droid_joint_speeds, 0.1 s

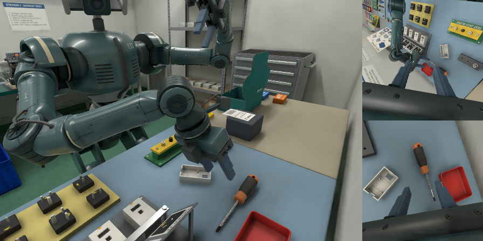R joints 69 23 -54 76 -110 83 -44, 605 -82 115, 26 38 -89, 97 -11 24, 52. L joints 84 33 -32 102 -76 100 -103, 423 93 383, 14 -68 -72, -2 72 -69, 46. Torso joints 344. Base. Camera 775 -405 413, -59 68 -43, 76 65 -1

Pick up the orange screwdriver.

[0.30, -0.66, -0.41, -0.89, -0.29, 0.08, -0.29, 0.53, 0.00, 0.00, 0.00, 0.00, 0.00, 0.00, 0.00, 0.58, 0.000, 0.000, 0.000, 0.00]
